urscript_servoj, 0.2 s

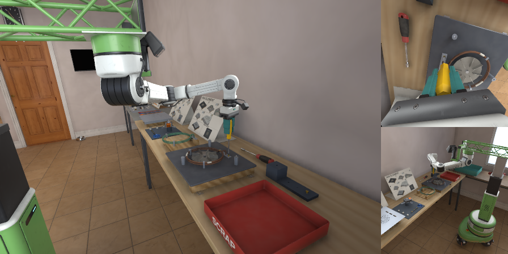R joints -58 77 81 99 -78 -102 -153, 789 67 188, -1 2 -100, -91 -41 0, 27. Torso joints 456. Base. Camera 281 -658 479, 37 88 -29, 91 -40 -5
servoj([-1.0095, 1.3446, 1.4129, 1.7208, -1.3583, -1.7757, -2.6656])
rq_move(183)
set_torso([0.456])
set_base([0.000, 0.000, 0.0000])

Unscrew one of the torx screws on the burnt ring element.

servoj([-1.0078, 1.3489, 1.4122, 1.7226, -1.3621, -1.7758, -2.6172])
rq_move(254)
